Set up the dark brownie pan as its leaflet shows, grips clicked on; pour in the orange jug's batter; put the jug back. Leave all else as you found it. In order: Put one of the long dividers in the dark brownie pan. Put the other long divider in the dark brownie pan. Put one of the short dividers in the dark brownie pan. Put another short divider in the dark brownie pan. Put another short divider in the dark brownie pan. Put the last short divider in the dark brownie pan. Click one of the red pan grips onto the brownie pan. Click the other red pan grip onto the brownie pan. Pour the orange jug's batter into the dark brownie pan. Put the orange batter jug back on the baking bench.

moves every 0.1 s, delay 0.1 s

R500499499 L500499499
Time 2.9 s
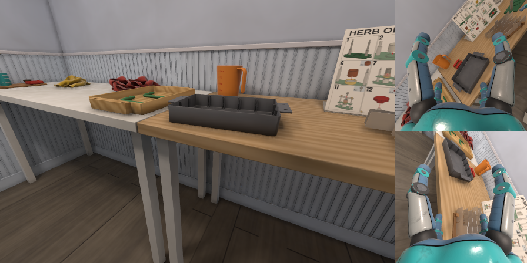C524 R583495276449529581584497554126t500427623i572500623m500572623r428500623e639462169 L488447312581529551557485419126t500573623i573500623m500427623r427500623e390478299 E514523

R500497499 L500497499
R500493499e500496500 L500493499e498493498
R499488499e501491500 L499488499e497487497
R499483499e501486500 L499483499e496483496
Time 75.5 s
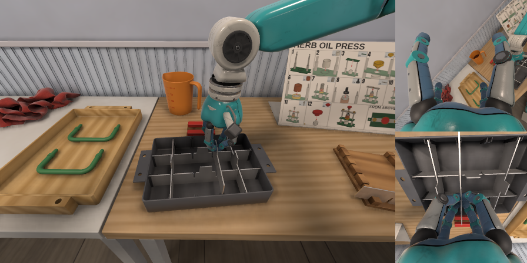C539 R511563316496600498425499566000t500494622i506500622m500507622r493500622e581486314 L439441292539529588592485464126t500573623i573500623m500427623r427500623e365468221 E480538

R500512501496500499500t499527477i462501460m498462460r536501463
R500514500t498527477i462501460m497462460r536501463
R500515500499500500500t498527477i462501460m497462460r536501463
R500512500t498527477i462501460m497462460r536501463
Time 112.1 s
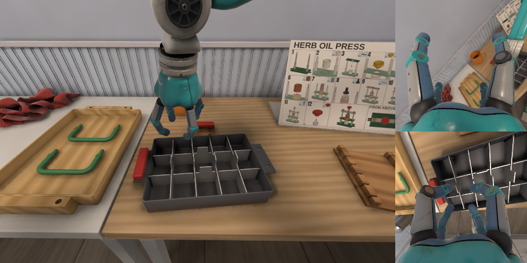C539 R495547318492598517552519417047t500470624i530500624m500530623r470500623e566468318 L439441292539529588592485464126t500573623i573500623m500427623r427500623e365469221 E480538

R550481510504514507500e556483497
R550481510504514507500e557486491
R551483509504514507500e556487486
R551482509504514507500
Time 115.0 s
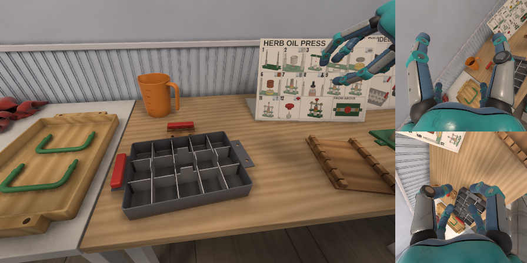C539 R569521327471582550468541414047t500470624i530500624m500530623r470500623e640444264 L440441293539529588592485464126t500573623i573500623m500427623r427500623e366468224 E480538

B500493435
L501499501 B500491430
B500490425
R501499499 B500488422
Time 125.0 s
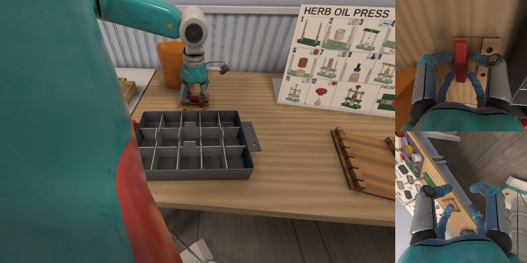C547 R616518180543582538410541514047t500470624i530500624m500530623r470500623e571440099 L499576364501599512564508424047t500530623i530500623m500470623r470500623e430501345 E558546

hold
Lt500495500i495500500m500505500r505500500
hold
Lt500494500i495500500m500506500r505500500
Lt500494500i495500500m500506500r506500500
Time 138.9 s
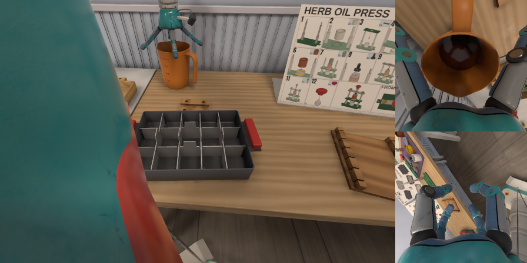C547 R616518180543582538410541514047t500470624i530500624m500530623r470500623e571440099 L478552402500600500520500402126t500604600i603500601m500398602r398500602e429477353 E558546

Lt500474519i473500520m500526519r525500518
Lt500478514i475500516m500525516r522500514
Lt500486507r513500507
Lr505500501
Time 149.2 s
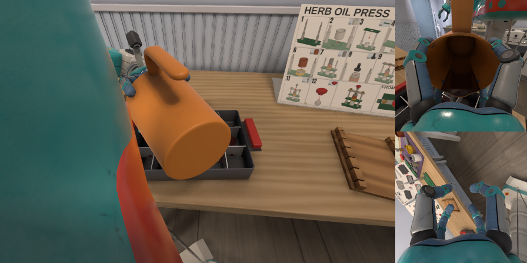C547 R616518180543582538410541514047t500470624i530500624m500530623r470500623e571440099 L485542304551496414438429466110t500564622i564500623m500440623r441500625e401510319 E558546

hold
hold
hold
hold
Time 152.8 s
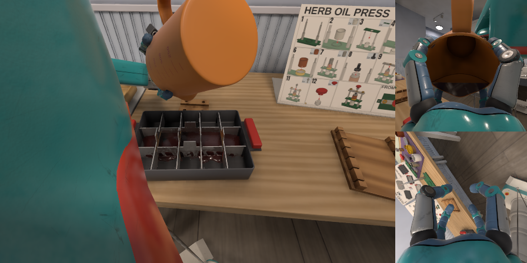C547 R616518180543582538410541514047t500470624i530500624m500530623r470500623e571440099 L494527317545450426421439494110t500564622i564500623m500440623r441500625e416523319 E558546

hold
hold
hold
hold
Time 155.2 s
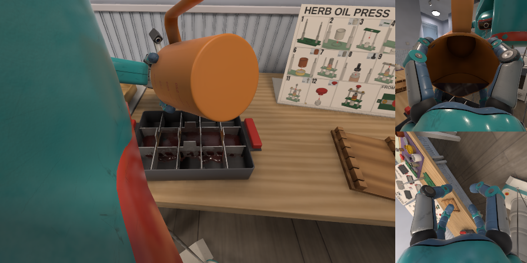C547 R616518180543582538410541513047t500470624i530500624m500530623r470500623e571440099 L495536314548469418428433483110t500564622i564500623m500440623r441500625e415521321 E558546

L505509490515500509500e490486509
L505505490515500509500
L505503491515500509500
L505502491515500509500
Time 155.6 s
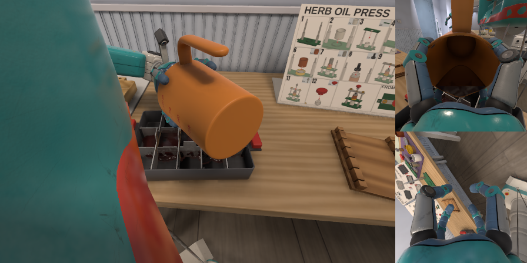C547 R616517180543582538410541513047t500470624i530500624m500530623r470500623e571440099 L498541310551495414437430467110t500564622i564500623m500440623r441500625e410514324 E558546

L505500491516500509500
L505499491516500510500
L505496491515500510500
L505493491515500509500
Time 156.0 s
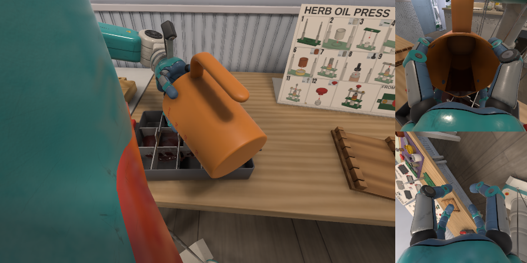C547 R616517180543582538410541514047t500470624i530500624m500530623r470500623e571440099 L500543306550523417448431449110t500564622i564500623m500440623r441500625e407506329 E558546

L505490491515500509500
L505487492515500509500
L504486492515501509500
L504486492514501509500
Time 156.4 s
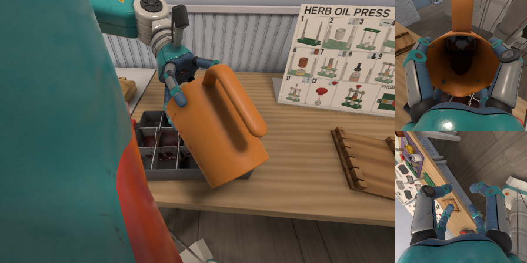C547 R616517180543582538410541514047t500470624i530500624m500530623r470500623e571440099 L502540303546546424456437436110t500564622i564500623m500440623r441500625e407498335 E558546

L504487493514500509500
L504487494515500509500
L503487494514500508500
L503488494513500507500
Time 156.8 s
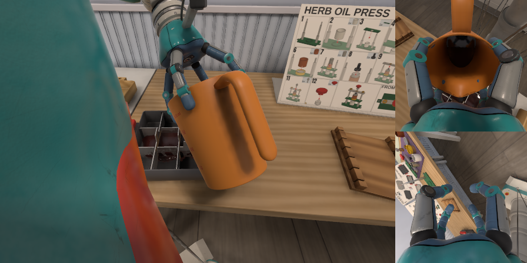C547 R616517180543582538410541514047t500470624i530500624m500530623r470500623e571440099 L504536300537568437464448423110t500564622i564500623m500440623r441500625e413486343 E558546

L502491495510500506500
L502493496507500504500
L501495498503500502500
hold
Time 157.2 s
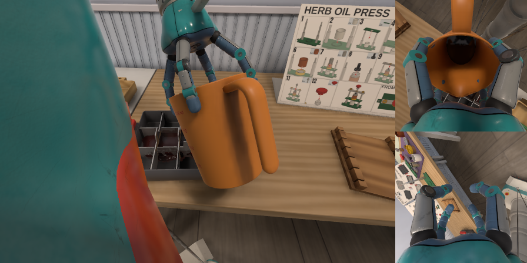C547 R616518180543582538410541514047t500470624i530500624m500530623r470500623e571440099 L505532299531580449468458415110t500564622i564500623m500440623r441500625e419482348 E558546

hold
hold
L497498511502499502500
L494498524506498505500
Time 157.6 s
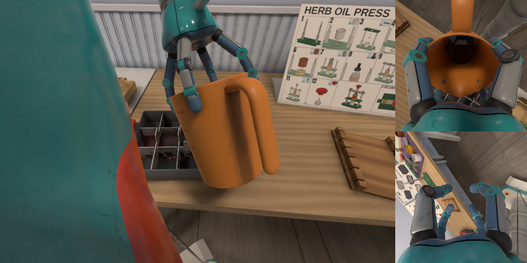C547 R616517180543582538410541514047t500470624i530500624m500530623r470500623e571440099 L505532299530581450469458415110t500564622i564500623m500440623r441500625e419481348 E558546

L492498536509497507500
L491497544510497508500
L490497549511496509500
L489497550512496509500
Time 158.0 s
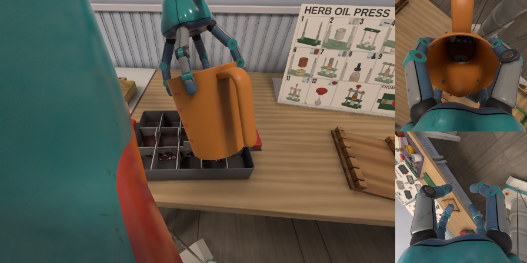C547 R616517180543582538410541514047t500470624i530500624m500530623r470500623e571440099 L501532316523590462477467408110t500564622i564500623m500440623r441500625e418470349 E558546

L489497551512495509500
L489496551511495509500
L488497551511494508500
L488497551510494507500
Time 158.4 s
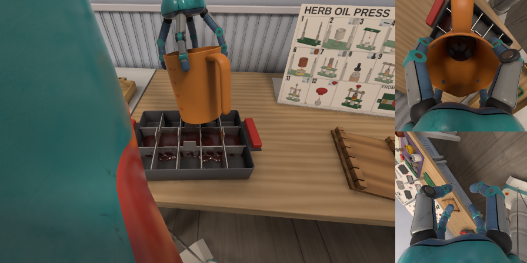C547 R616517180543582538410541514047t500470624i530500624m500530623r470500623e571440099 L496531338512597479487481403110t500564622i564500623m500440623r441500625e419463350 E558546

L488496550509493507500
L488496550508493506500
L487496550507493505500
L486496550506492504500
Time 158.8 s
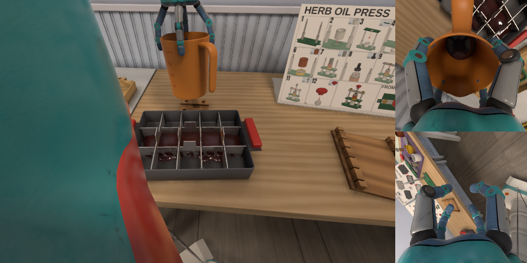C547 R616517180543582538410541513047t500470624i530500624m500530623r470500623e571440099 L491531360504600493499493400110t500564622i564500623m500440623r441500625e419461350 E558546

L485496550504492503500
L485496550503492501500
L485496550502492501500
L484498549502493501500
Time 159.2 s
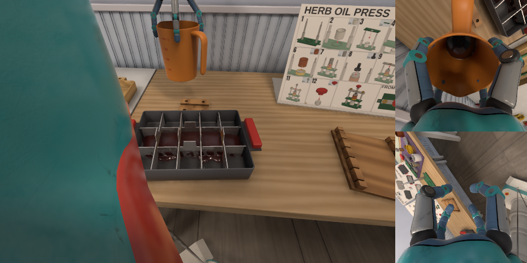C547 R616517180543582538410541513047t500470624i530500624m500530623r470500623e571440099 L485530380501600498509498400110t500564622i564500623m500440623r441500625e420462350 E558546

L485507546501494501500
L486517539501495500500
L491528523501497500500
L496533509
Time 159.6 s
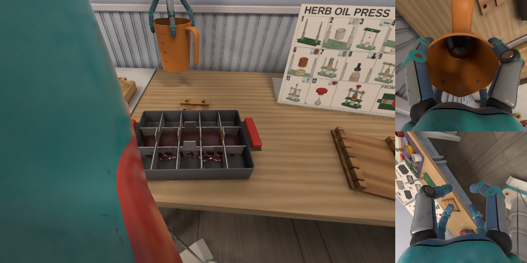C548 R616517180543582538410541513047t500470624i530500624m500530623r470500623e571440099 L478535401500600499519499402110t500564622i564500623m500440623r441500625e426471352 E558546

L499532500
L500526499
L500518499500499500500
L500510499
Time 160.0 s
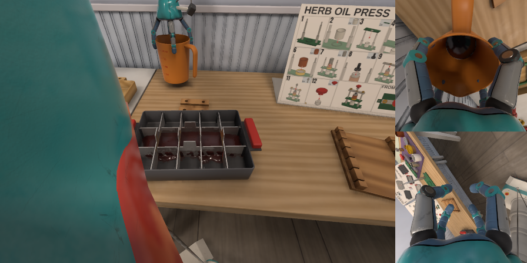C547 R616517180543582538410541513047t500470624i530500624m500530623r470500623e571440099 L478548402500600500520500402110t500564622i564500623m500440623r441500625e428478352 E558546

L500506500
L499505500
L500503499
hold
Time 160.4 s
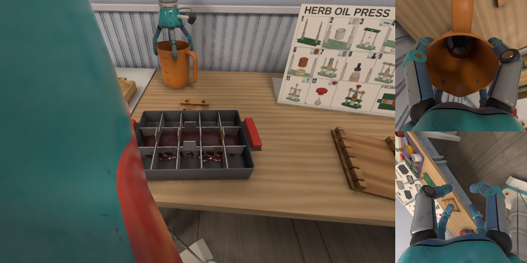C547 R616517180543582538410541514047t500470624i530500624m500530623r470500623e571440099 L478552402500600500520500402110t500564622i564500623m500440623r441500625e428479352 E558546

hold
hold
Lt500464500i445500492m500551489r550500490
Lt500486503i471500503m500531500r525500501
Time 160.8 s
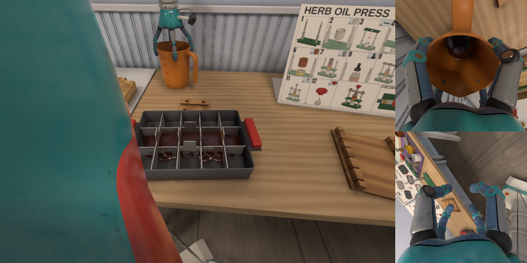C547 R616518180543582538410541514047t500470624i530500624m500530623r470500623e571440099 L478552402500600500520500402110t500564622i564500623m500440623r441500625e428479352 E558546

Lt500515498i508500500m500490500r486500498
L499500500t500534484i535500483m500464485r460500481
Lt500534480i538500476m500458478r460500478
Lt500524481i530500478m500467478r468500477
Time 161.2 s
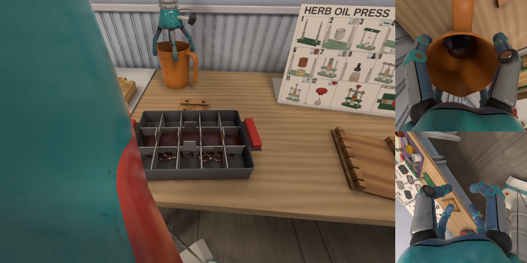C547 R616518180542582538410541513047t500470624i530500624m500530623r470500623e571440099 L478552402500600500520500402126t500588615i584500617m500420619r417500618e428480352 E558546

Lt500511489m500484486
Lm500493492r493500492
hold
hold
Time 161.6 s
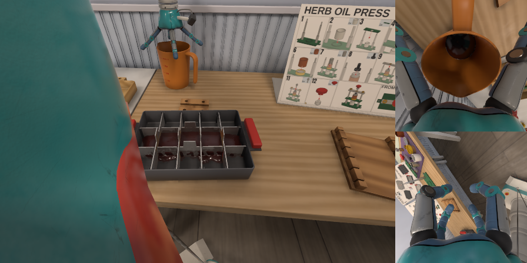C547 R616518180543582538410541513047t500470624i530500624m500530623r470500623e571440099 L478552402500600500520500402126t500603601i604500601m500397601r397500601e428480352 E558546

L500488500
L500475499
L500461499501500500500
L498455496502500500500
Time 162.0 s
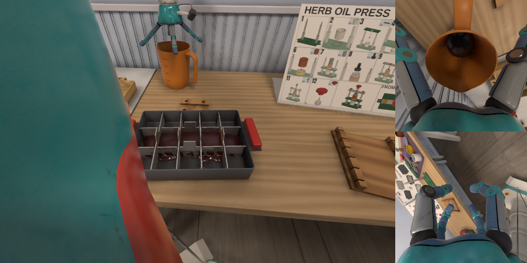C548 R616517180543582538410541513047t500470624i530500624m500530623r470500623e571440099 L478547401500600500520500402126t500604600i603500602m500397601r397500601e427477352 E558546

L495457483506500498500
L491465468511500497500
L490474461512501497500
L492481460512501497500
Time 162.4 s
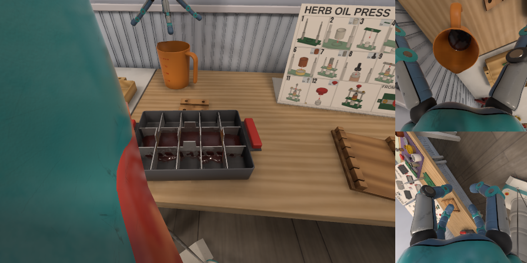C548 R616517180543582538410541513047t500470624i530500624m500530623r470500623e571440099 L476529393503599512521511403126t500604600i603500602m500397601r397500601e416450347 E558546

L494488467510500497500e513427479
L495491474507500498500e514450482
L497493486e508474489
hold
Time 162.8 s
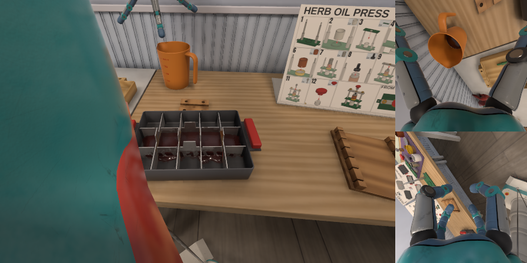C547 R616518180542582538410540513047t500470624i530500624m500530623r470500623e571440099 L473525380506597525521523405126t500604600i603500602m500397601r397500601e421426339 E558546

hold
L500499500
hold
hold
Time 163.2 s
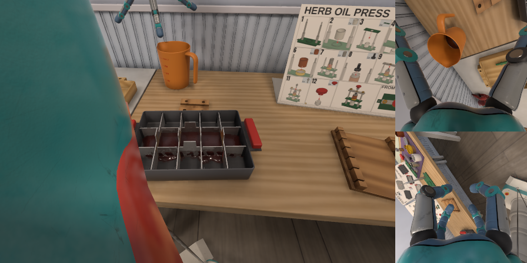C547 R616518180543582538410541513047t500470624i530500624m500530623r470500623e571440099 L473524380506597525521523405126t500605600i603500602m500397601r397500601e421426339 E558546

hold
hold
hold
hold
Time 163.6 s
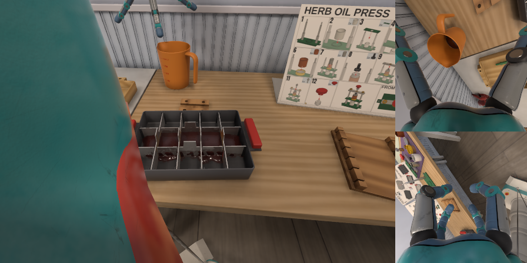C547 R616518180543582538410541514047t500470624i530500624m500530623r470500623e571440099 L473524380506597525521523405126t500605599i603500601m500396601r396500601e421426339 E558546

hold
hold
hold
hold
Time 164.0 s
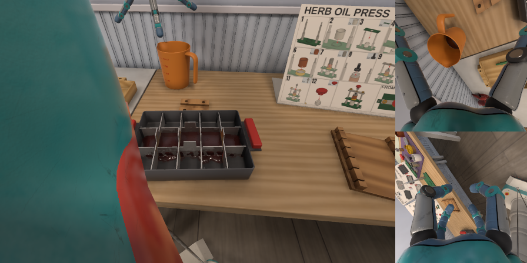C547 R616518180543582538410541514047t500470624i530500624m500530623r470500623e571440099 L473524380506597525521523405126t500605599i603500601m500396601r396500601e421426339 E558546

hold
hold
hold
hold
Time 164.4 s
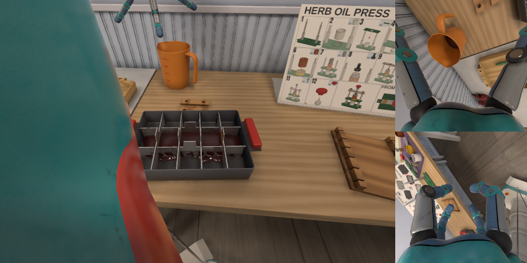C547 R616518180543582538410541514047t500470624i530500624m500530623r470500623e571440099 L473524380506597525521523405126t500605599i603500601m500396601r396500601e421426339 E558546

done
